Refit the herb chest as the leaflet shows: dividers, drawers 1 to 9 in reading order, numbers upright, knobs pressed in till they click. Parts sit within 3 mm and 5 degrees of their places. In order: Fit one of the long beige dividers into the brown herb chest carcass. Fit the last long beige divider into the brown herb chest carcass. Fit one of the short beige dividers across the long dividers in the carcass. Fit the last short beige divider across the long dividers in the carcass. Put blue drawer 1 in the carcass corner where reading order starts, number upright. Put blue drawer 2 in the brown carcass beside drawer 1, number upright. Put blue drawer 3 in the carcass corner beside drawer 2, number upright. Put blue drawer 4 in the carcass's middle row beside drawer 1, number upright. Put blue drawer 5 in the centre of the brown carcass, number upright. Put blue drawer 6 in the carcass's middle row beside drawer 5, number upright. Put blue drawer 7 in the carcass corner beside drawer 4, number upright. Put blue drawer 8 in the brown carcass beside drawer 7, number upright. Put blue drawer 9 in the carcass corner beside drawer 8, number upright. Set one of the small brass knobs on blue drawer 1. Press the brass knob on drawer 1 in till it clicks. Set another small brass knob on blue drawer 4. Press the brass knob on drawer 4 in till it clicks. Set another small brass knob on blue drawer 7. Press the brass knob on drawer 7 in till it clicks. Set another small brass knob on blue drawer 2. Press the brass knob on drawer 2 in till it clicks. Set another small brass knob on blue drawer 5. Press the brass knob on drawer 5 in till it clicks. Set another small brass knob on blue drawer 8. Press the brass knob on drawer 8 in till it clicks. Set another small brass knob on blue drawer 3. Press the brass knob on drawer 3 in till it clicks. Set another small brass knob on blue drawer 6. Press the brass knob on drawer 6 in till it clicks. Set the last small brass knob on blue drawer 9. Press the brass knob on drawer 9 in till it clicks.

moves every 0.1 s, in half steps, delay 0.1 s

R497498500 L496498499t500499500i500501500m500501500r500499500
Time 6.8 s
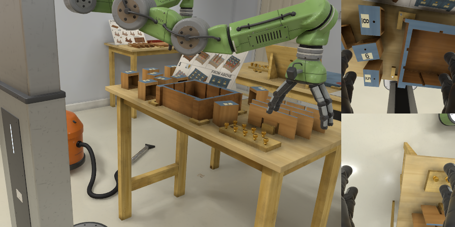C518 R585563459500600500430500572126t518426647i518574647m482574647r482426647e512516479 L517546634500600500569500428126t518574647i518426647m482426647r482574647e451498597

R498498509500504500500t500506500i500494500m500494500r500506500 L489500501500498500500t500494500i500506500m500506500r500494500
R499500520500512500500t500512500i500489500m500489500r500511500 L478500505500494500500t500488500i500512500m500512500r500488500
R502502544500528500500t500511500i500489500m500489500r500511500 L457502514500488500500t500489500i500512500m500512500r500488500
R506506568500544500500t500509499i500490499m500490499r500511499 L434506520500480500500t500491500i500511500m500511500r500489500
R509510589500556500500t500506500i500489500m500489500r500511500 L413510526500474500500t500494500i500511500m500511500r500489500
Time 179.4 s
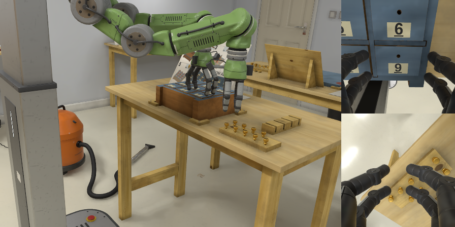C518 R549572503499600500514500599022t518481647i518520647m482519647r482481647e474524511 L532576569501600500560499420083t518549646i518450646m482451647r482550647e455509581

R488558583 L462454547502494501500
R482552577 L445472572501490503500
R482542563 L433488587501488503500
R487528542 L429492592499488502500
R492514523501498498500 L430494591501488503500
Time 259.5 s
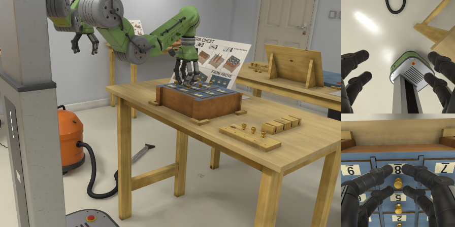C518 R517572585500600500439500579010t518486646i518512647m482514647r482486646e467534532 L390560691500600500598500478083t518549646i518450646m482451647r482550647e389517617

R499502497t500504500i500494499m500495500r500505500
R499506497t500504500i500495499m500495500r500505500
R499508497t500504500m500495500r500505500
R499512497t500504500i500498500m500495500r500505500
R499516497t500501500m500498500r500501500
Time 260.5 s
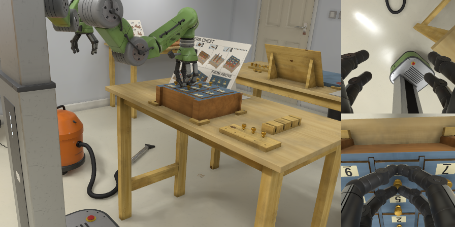C518 R517574585502600501439500579000t518493646i518505646m482507646r482491646e467535532 L389560691501600500598499478083t518549646i518450646m482451647r482550647e389517617

R501506496
R501496496498500503500t500500499i500499498m500498499r500503499
R499486497t500493500i500509500m500506500r500495500
R499480497t500488500i500515500m500513500r500488500
R498482496m500512500
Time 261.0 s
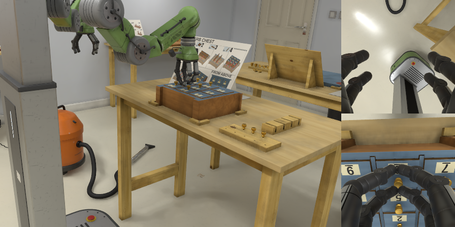C518 R518572585500600500439500579003t518489646i518508646m482509646r482491646e467534532 L390561692500600500598500478083t518549646i518450646m482451647r482550647e389518617

R498490496
hold
R499498497i500501500
Rr500499500
hold
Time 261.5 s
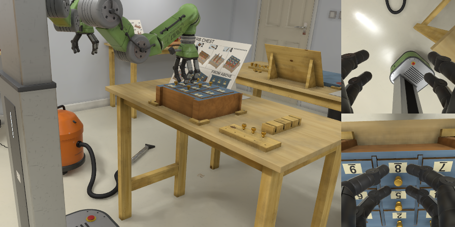C518 R517570585500600500439500579023t518480646i518520647m482519646r482481646e467533532 L390560691500600500598500478083t518549646i518450646m482451647r482550647e389517617

R501498496e498492499 Le500502500
R506500487500504500500
R517502475500510500500
R533504454500518500500
R549502434500524500500
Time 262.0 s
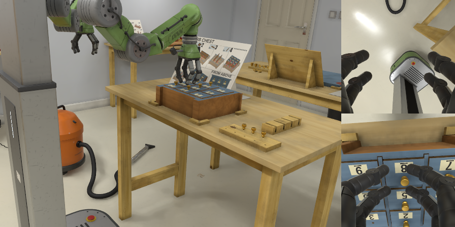C518 R520570582500600500443500582023t518480646i518520647m482519646r482481646e467532531 L390561691500600500598500478083t518549646i518450646m482451647r482550647e389518617

R559504419500528500500
R564504411500532500500
R567504410500534500500
R567506410498534499500
R567506410498532499500
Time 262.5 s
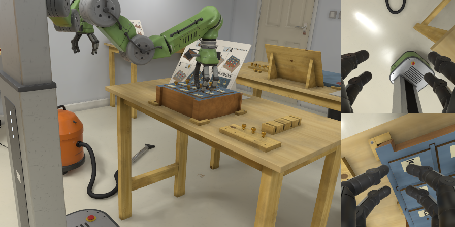C518 R535572562499600501466499594023t518480646i518520647m482519646r482481646e471533526 L390560691500600500598500478083t518549646i518450646m482451647r482550647e389518617

R565504409498532499500
R565504409498534499500
R566506412498534499500
R565516413498532499500
R559530419499530497500
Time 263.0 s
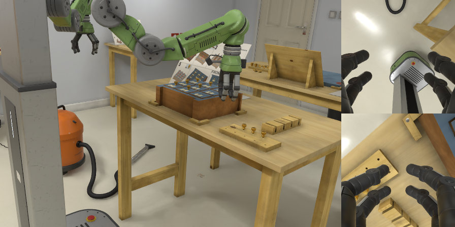C518 R554574536499600501499499600023t518480646i518520647m482519646r482480646e481532521 L390560691500600500598500478083t518549646i518450646m482451647r482550647e389518617

R544552441499522497500
R527566463498514499500
R511558483
R501538496
R497518501
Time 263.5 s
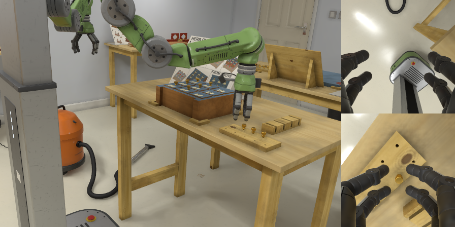C518 R563588525499600500513500599023t518480646i518520647m482519646r482480646e488533517 L390560691500600500598500478083t518549646i518450646m482451647r482550647e389518617

hold
hold
R498500499501500498500
hold
hold
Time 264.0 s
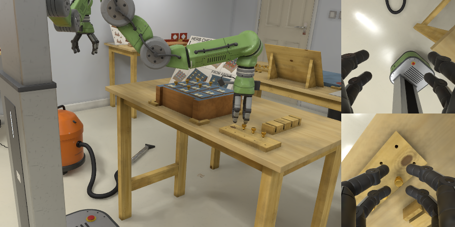C518 R563589525500600500513500599023t518480646i518520647m482519646r482480646e487534517 L390560691500600500598500478083t518549646i518450646m482451647r482550647e389518617

hold
hold
R497498501
R496498502
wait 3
R499506497
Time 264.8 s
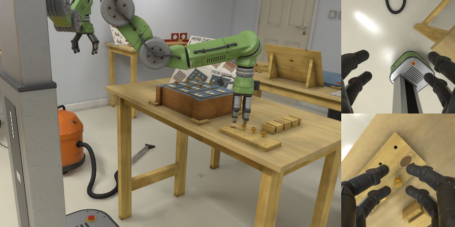C518 R563589525500600500513500599023t518480646i518520647m482519646r482480646e486534517 L390560691500600500598500478083t518549646i518450646m482451647r482550647e389518617

R499514497
R498518499
R498520499
R499518497498500499500
R499514497
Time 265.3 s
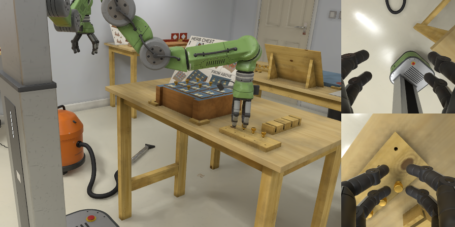C518 R563593525500600500513500599023t518480646i518520647m482519646r482480646e486534517 L390560691500600500598500478083t518549646i518450646m482451647r482550647e389518617

R498508499
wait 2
Rt500502500i500497500m500498500r500503500
Rt500504500i500495500m500496500r500505500
Rt500504500i500495500
Rt500504500i500495500m500496500r500505500
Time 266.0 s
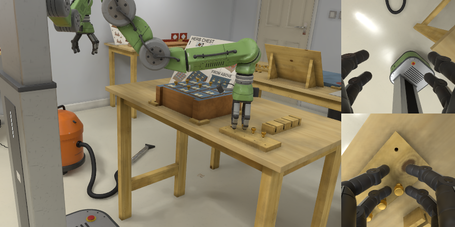C518 R563595525500600500513500599019t518482646i518517647m482518646r482483647e486535517 L390560691500600500598500478083t518549646i518450646m482451647r482550647e389518617

Rt500504500i500495500m500496500r500505500
Rt500504500i500495500m500496500r500505500
Rt500504500i500495500m500501500r500499500
Rt500504501i500495500m500501500r500499500
Rt500504500i500495499r500499499
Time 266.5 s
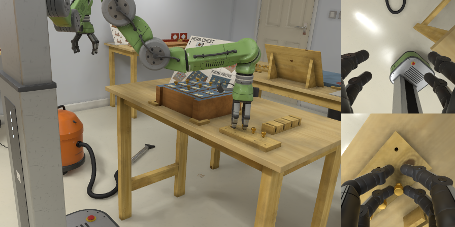C518 R563595525500600500513500599007t518488646i518511647m482515647r482486647e486534517 L390560691500600500598500478083t518549646i518450646m482451647r482550647e389518617

Rt500505500i500495500
Rt500501499i500498499m500498499r500503499
Rt500504498i500494497m500492497r500508497
R498496499t500507496i500489494m500487495r500514495
R498486499t500511495i500485492m500483493r500517493
